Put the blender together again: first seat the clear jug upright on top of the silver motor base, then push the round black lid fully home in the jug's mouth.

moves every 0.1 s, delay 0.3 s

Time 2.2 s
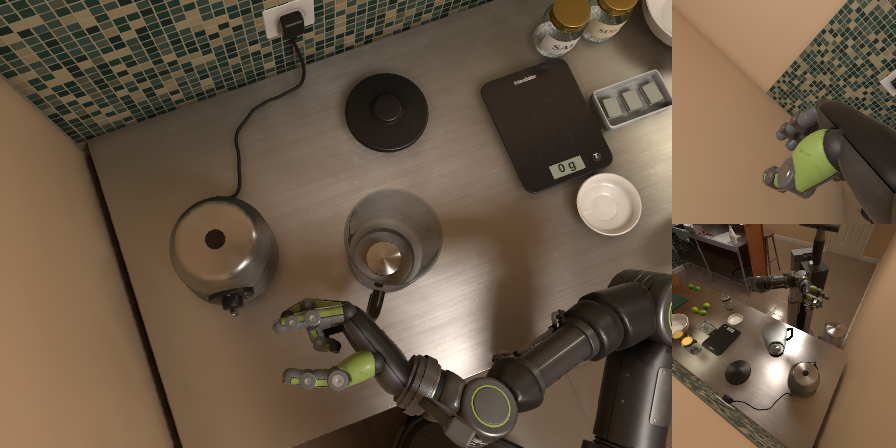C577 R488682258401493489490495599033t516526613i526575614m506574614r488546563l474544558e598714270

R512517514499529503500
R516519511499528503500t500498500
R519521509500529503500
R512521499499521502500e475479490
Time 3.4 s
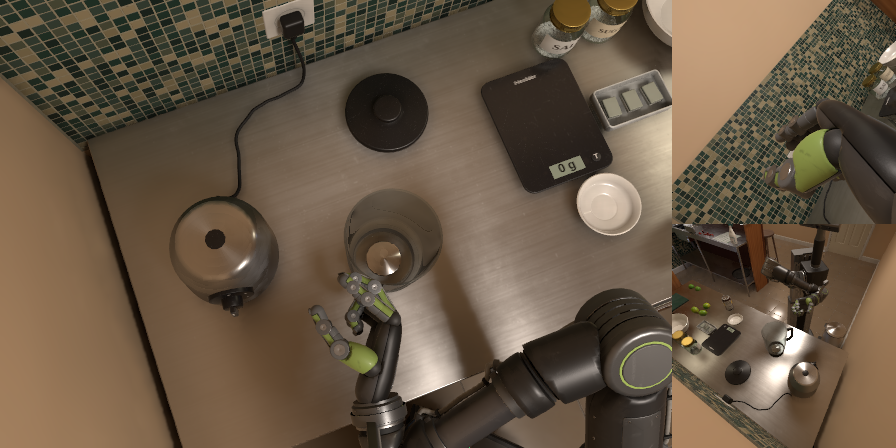C577 R501697271427485567568498573033t516525613i526573614m507575614r488546564l474543558e578684255

R527530489500526502500e461475439
R528536485500529503500e456489443
R526543482499529503500e451504452
R522551480499528503500e449517461
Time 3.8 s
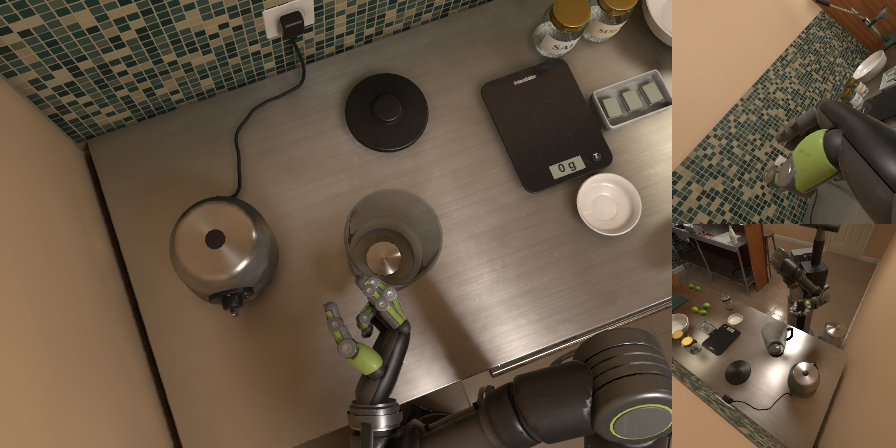C577 R508705271444484581582500557033t516525613i526573614m507575614r488546564l474543558e568673236

R514558479499523502500e447527464
R503562481499517501500e449536471
R495558485499510501500e457539485
R490550491e468537496
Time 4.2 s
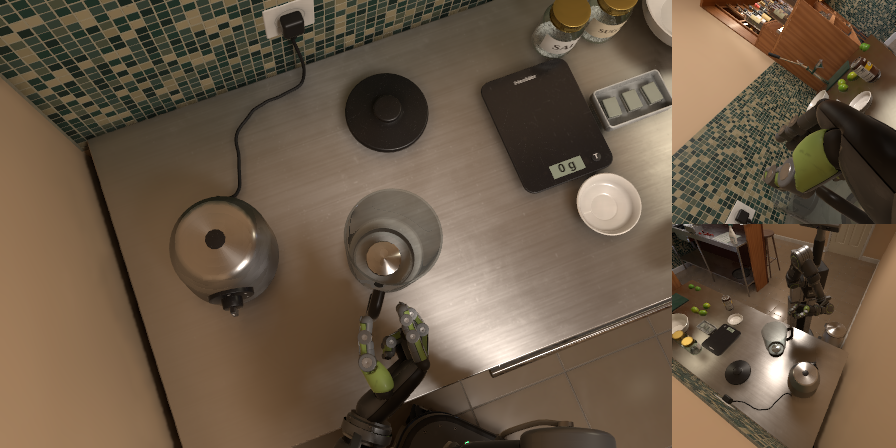C577 R518722264479482596597504522033t516525613i526573614m507575614r488546564l474543558e548678219

R491535496
R494524498
R497512498
R499505498
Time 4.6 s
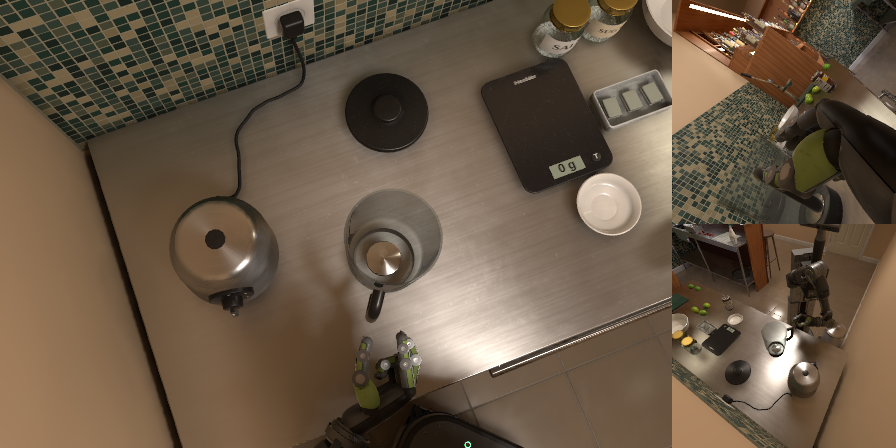C577 R516744259491482598599505510033t516525613i526573614m507575614r488546564l474543558e534692215

hold
hold
hold
hold
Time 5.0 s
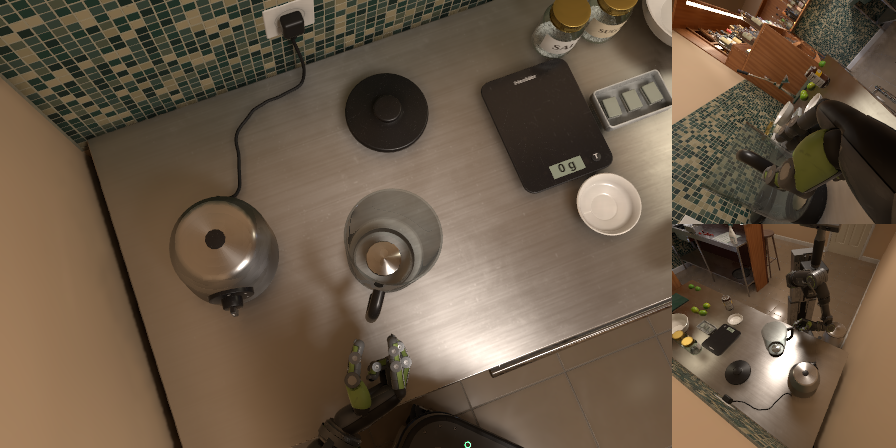C577 R515749259491482598599505510033t516525613i526573614m507575614r488546564l474543558e532695215

hold
R500498499
hold
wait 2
R500500506t500504500i500495500m500496500
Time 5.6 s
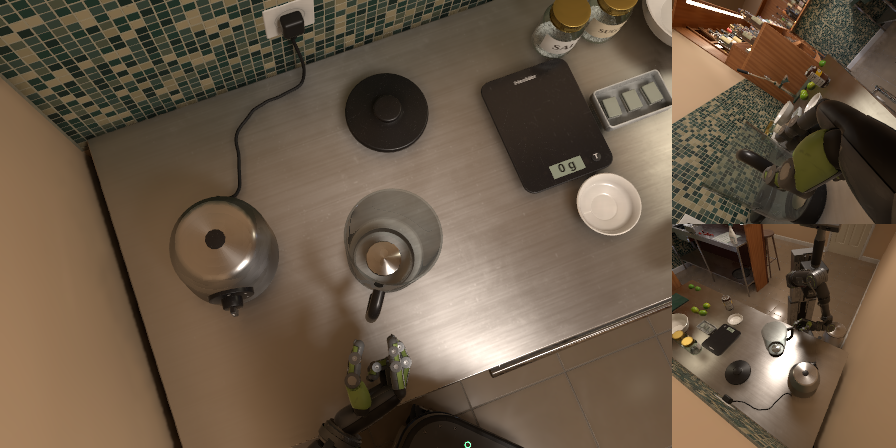C577 R515749259491482598599505511033t516525613i526573614m507575614r488546564l474543558e533695215

R499500514t500505500i500494500m500495500
R498500519t500505500m500495500
R498500521499501500500t500504500m500495500
R498500521t500501500i500501500m500499500
R500499520t501509498i500497500m500496499r500500499l500500499
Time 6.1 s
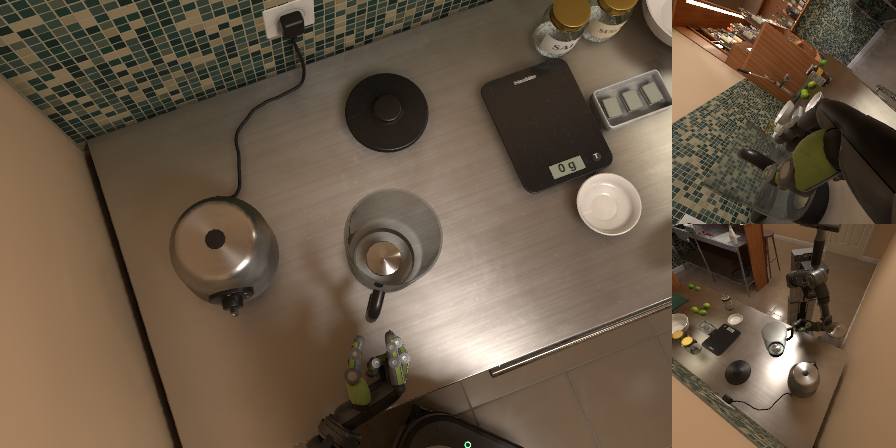C577 R515749263491482598599505510025t516528613i526568614m507571614r488546564l474543558e533695217

R510499512500502500500t500502500i500501500m500498500r500500501
R522500503500504500500t501508498i500499500m500496499r500500499
R530499498500505500500t502519493i499493499m500491497r500500498l500500498
R534499498500506500500t504528486i498487497m499487494
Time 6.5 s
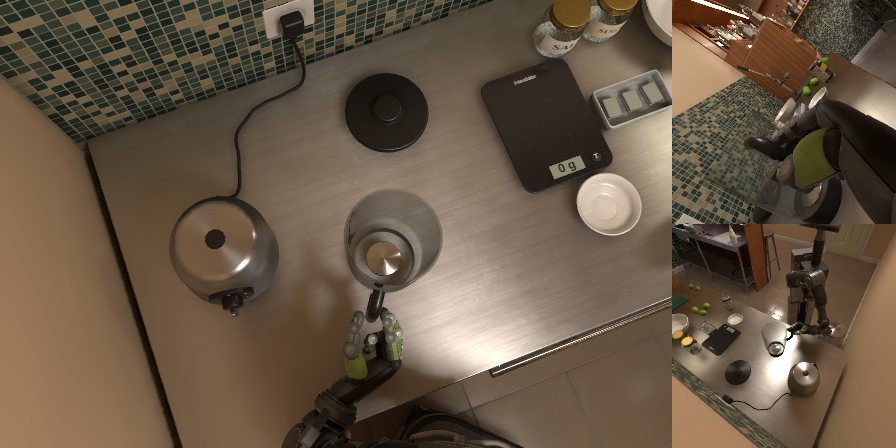C577 R514749271492483598599505509017t517534613i526566613m507568614r488546563l474543558e533695220

R534499501500507500500t499494502i500502500m500503501r500500501l500500501
R534499504501507500500t499489503e505492500
R534499508501507500500t499487504i501504501m501510504e504493495
R532499509501506500500t500493502m500504501r500500502e504494497
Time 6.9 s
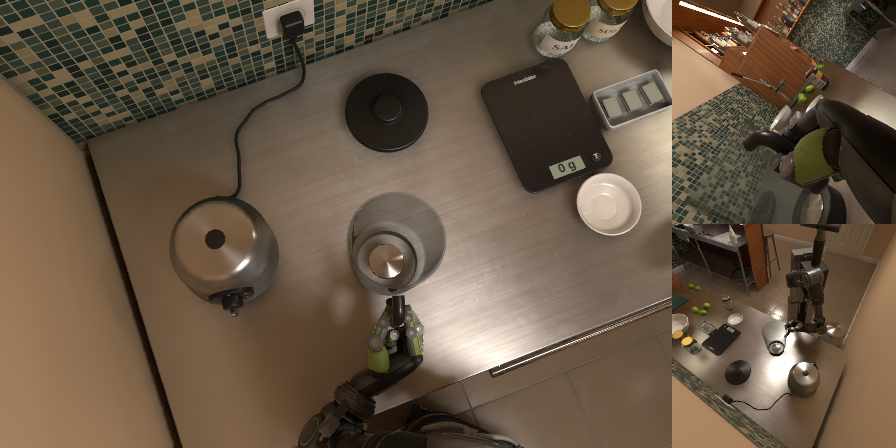C577 R526749271498483599600505502002t517543610i525564613m506558611r488547561l474544556e536692222

R526499509500505501500t500498501i501500500
R520499508500505501500t500501500i500499500
R511500505t500502500
Rt500503499
